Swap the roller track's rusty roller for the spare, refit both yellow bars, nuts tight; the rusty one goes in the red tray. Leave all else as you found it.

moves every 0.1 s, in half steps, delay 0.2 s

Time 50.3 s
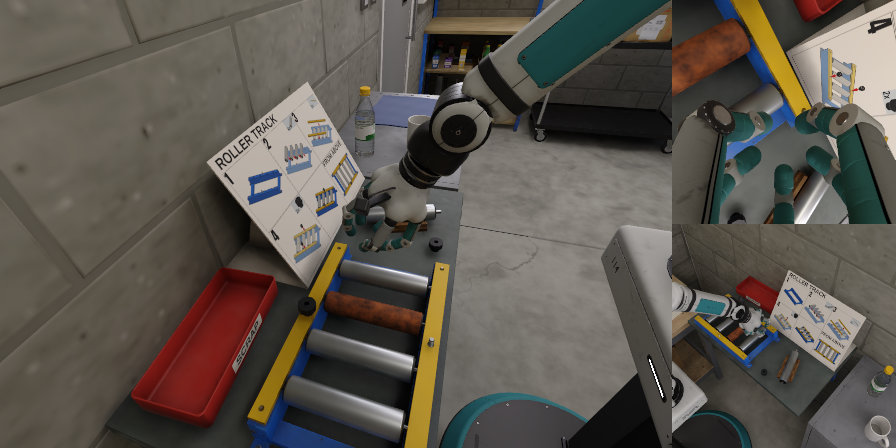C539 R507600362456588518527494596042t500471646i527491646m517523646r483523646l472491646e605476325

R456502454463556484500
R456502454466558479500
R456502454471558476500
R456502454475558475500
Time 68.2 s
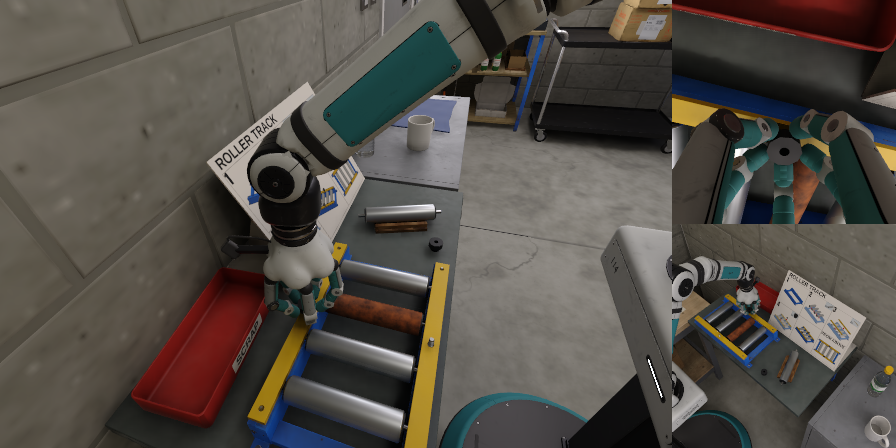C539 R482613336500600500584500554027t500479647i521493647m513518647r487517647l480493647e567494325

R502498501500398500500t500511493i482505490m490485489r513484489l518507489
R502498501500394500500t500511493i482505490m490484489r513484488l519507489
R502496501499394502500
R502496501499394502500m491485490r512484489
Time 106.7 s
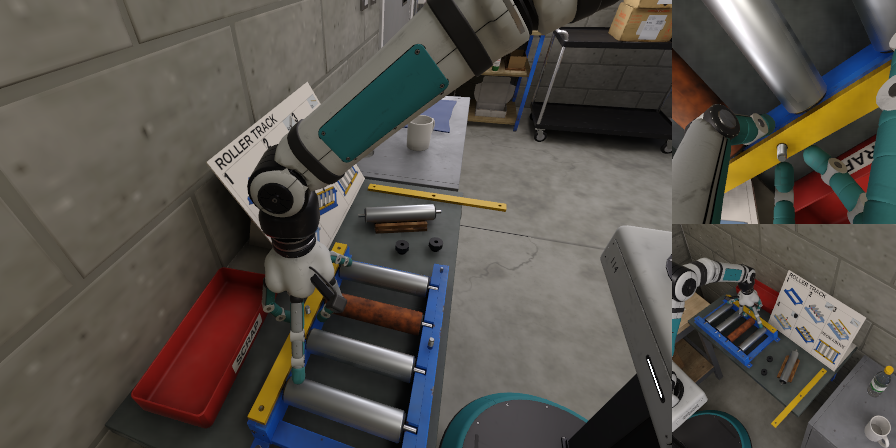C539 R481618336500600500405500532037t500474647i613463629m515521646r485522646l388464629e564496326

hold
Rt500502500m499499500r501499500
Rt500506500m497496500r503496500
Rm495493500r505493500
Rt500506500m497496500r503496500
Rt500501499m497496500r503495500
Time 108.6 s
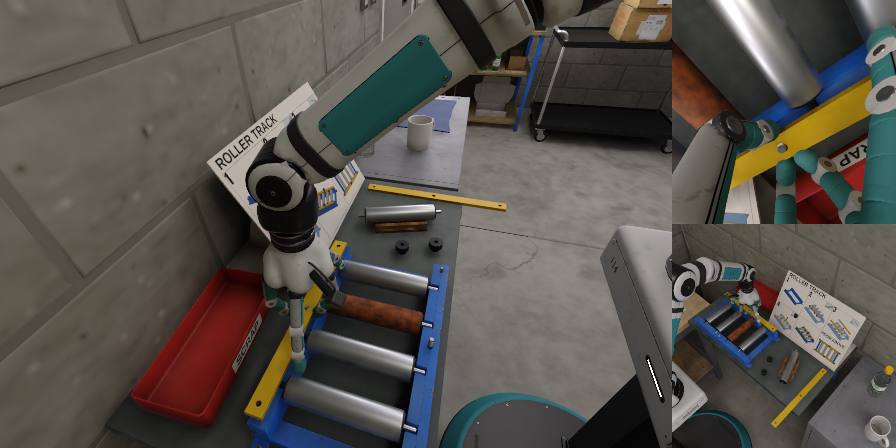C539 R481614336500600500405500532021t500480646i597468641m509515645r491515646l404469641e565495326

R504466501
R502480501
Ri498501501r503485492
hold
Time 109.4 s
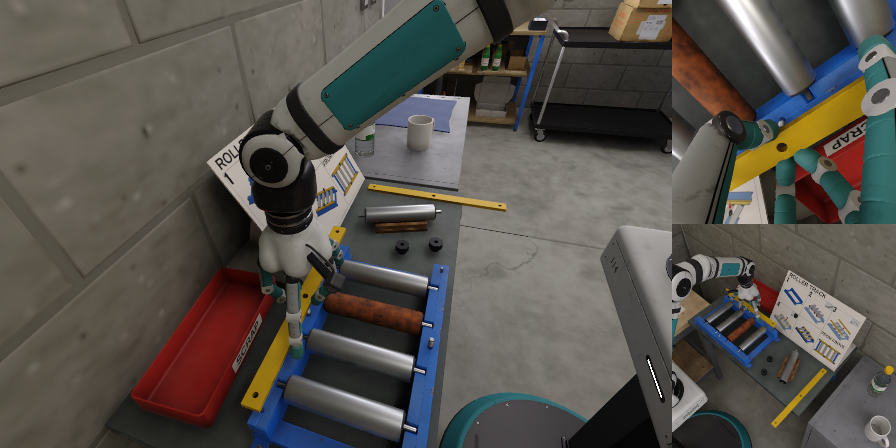C539 R481607336500600500405500532021t500480647i592470644m509515646r491515646l411471645e568492325

R503496503
hold
Ri499500500m499485493r501485493
hold
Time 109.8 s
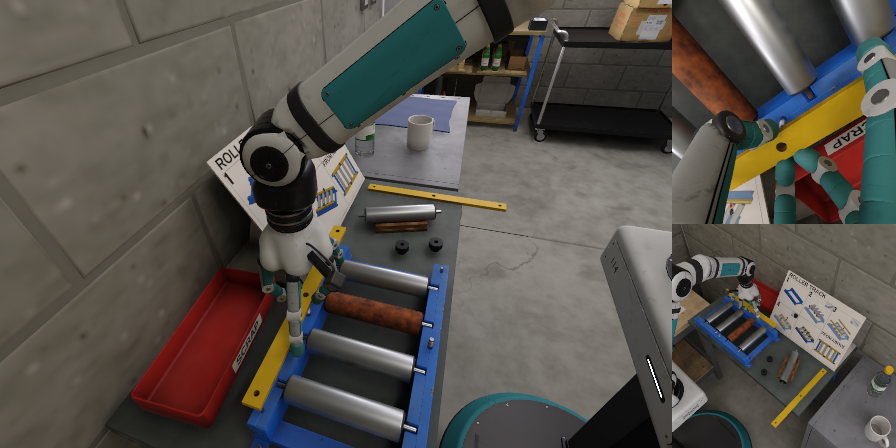C539 R481607336500600500405500532020t500479647i591471645m509514645r491514645l411471645e569492325

hold
R516496517500494500500
R530496537500484500500
R548498562500474500500
R562498578500466500500t500521487i499500500m500485493r500485493
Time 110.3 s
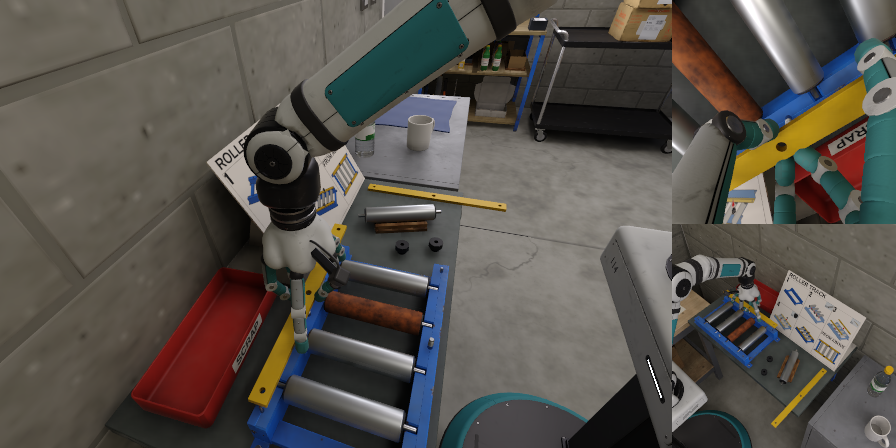C539 R483607338500600500404500529020t500479647i590471645m510514645r491514645l411471645e569492326

R569498586500460500500
R570498588500458500500
R570498588500458500500
R572498589500458500500
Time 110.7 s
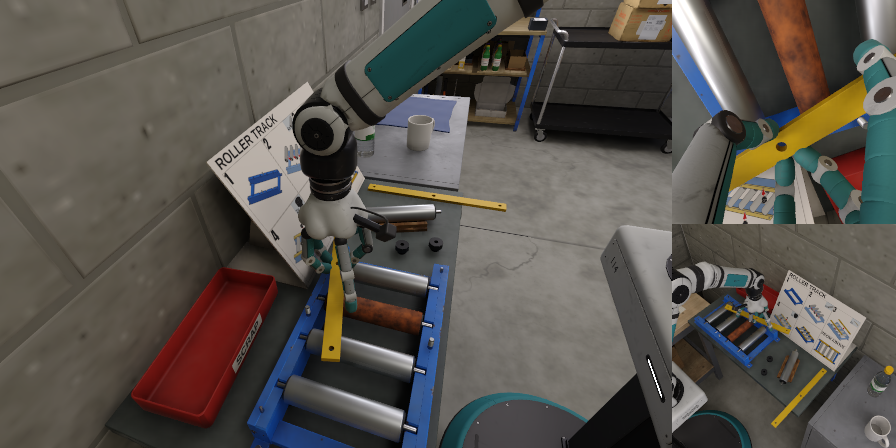C539 R498607357500600500400500499020t500479647i589471645m510514645r491514645l411471645e578487332

R571498591502458501500m501485494r499485494
R571498591502458499500
R570498588501458498500
R570498588501460498500
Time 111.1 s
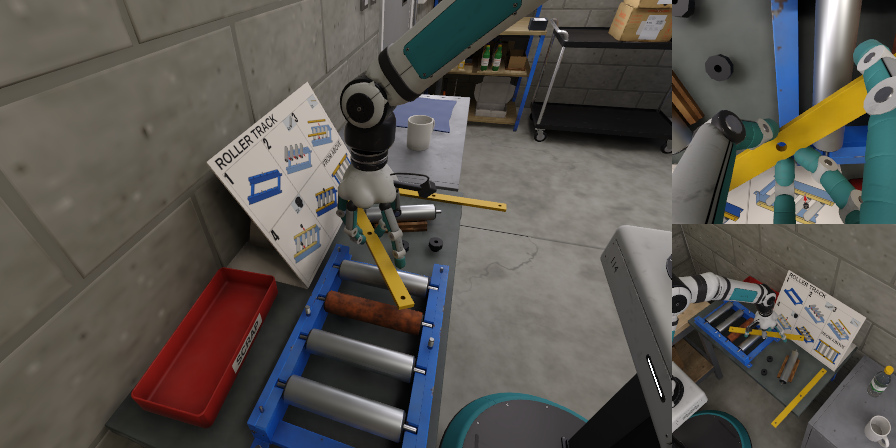C539 R513607377500600500405500468021t500479647i589471645m510514646r491514646l411471645e586484338

R570498588502460501500
R570498588502458501500
R570498588501458498500
R570498588501458498500r498484493
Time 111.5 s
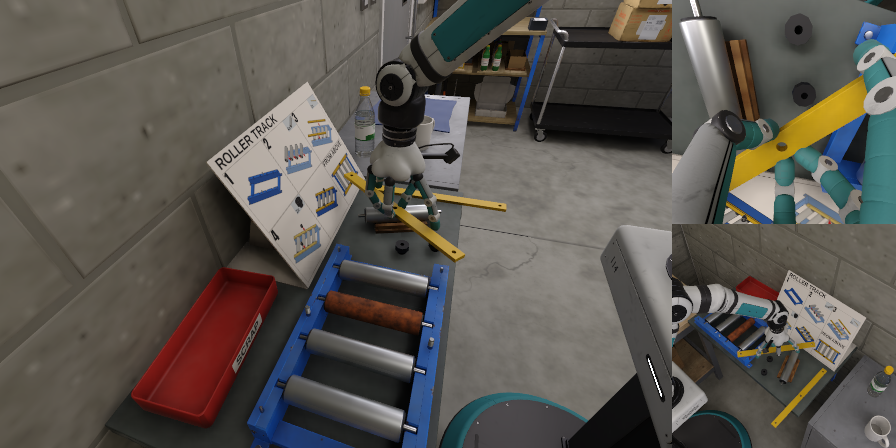C539 R527608396499600500420499441021t500479647i589471645m510514646r490514646l411471645e591484344

R570498588502458501500
R570498588502458501500
R570498588502458499500
R569502586502460499500
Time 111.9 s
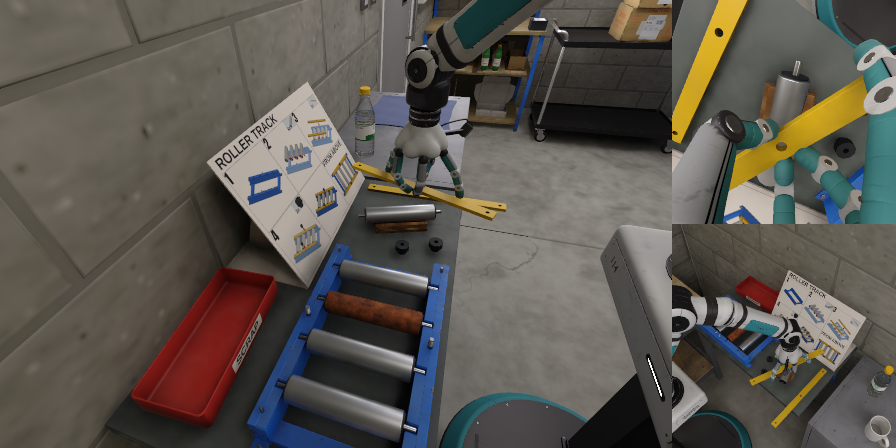C539 R540608413499600500439499421021t500479647i589471645m510514646r490514646l411471645e594485349

R559516573502466501500t500522487m502485494
R547534558500472500500
R527556532501484498500
R510570511502494499500
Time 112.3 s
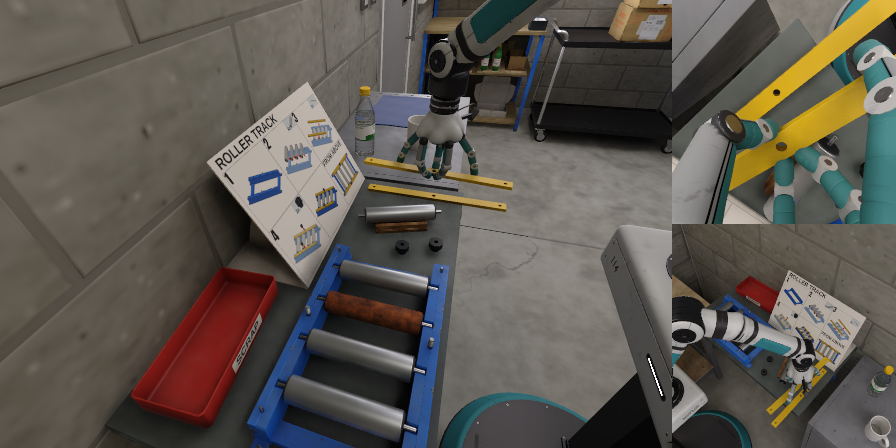C539 R554610430499600500463499407021t500479647i589471645m510514646r490514646l411471645e597488358

R502562499
R501546496
R501530496m503485494r497485494
R501522496
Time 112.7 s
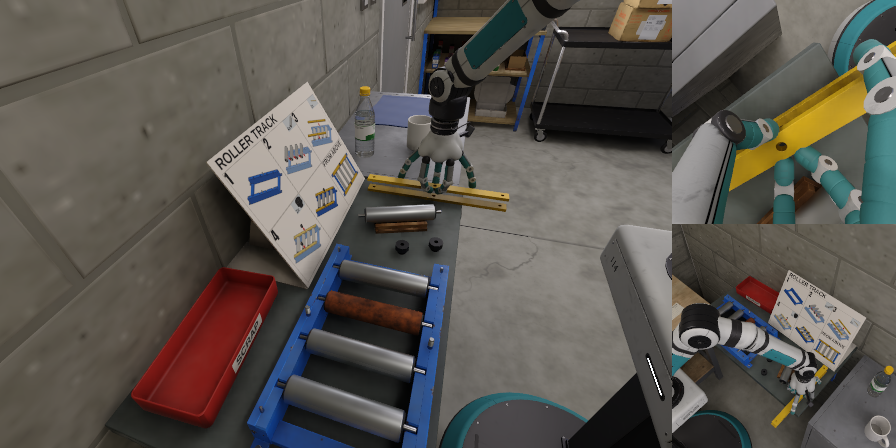C539 R556624433500600500468500405021t500479647i589471645m510514646r490514646l411471645e594493366

R501510498
hold
R502498499
hold
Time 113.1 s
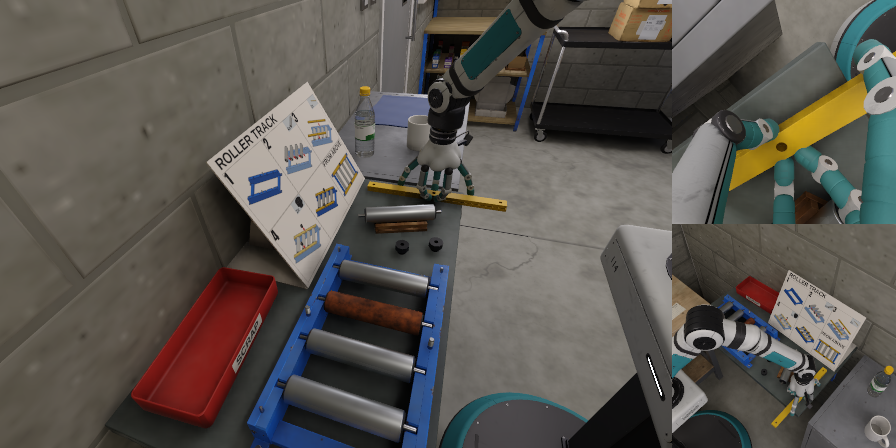C539 R556628433500600500467500405021t500479647i589471645m510514646r490514646l411471645e593496368

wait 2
Rt500512494m500494497r501494497
Rt500501500m500499500r500499500
R502496499t500499500m501500500r499500500
R501494498m501500500r499500500
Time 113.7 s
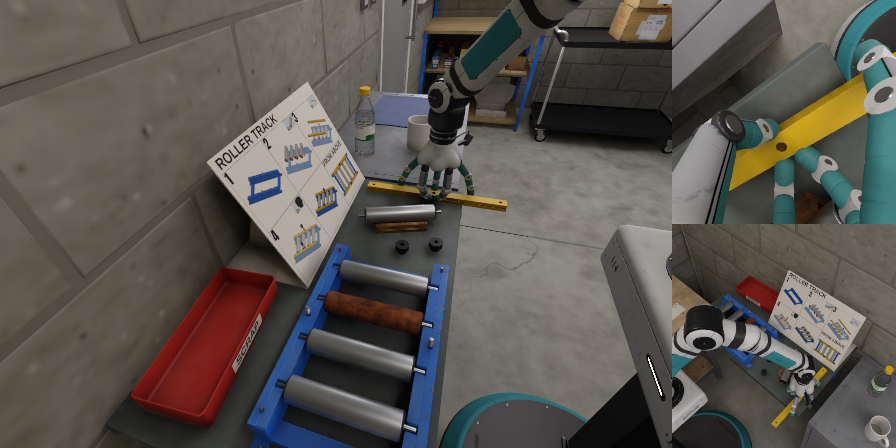C539 R556628433500600500467500405021t500479647i589471645m510514646r490514646l411471645e593496368

Rt500500499r499500499
R501492498t500500499i502500499m502501499r498501499l498500499
R502476499t500496499i503499499m504504500r496504500l497499499
R502454499t500492499i513496493m507508500r493508500l488496494
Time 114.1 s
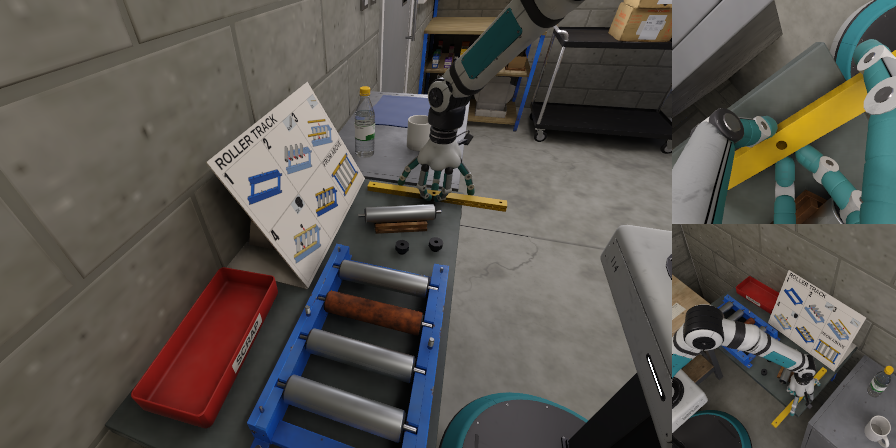C539 R556628433500600500467500405025t500477647i589471645m511516646r490516646l411471645e593495368

R501426498t500490500i516495491m507510501r493510501l487496492
R499406496t500494500i515495490l487496491
R490410481505500503500i511497492r497504501l489496492
R479428463510500509500i505499496l491497493
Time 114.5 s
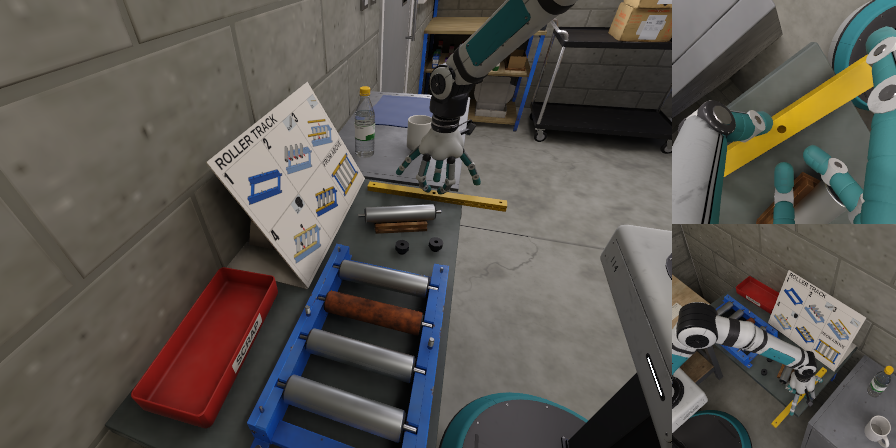C539 R556616433500600500467501405045t500468646i603466637m518524646r483524646l399467639e597490361

R460454438517500513500l494498495
R447476418522500518500i504499496
R442490406523500523500i503499497
R442492406522498526500i503499497
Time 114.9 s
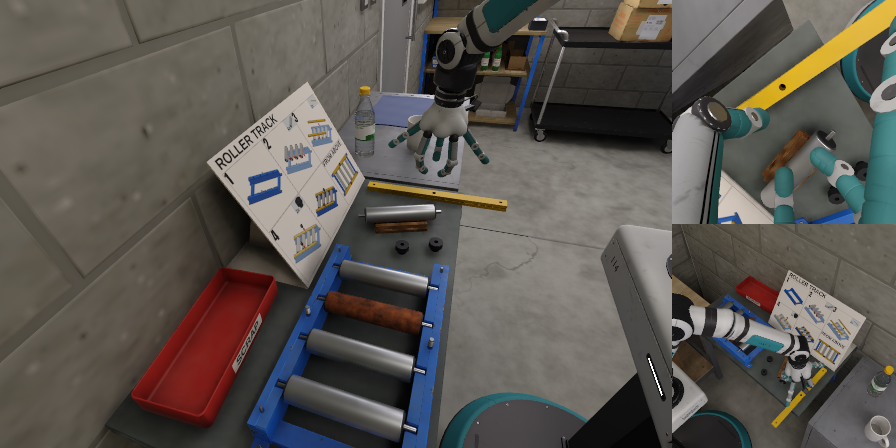C539 R551603426495599508467506406050t500467646i610465632m519527647r481526647l389464631e600483350

R442494406519498530500
R442494406517498531500
R444496407509498527500
R446496405502498523500i503499497
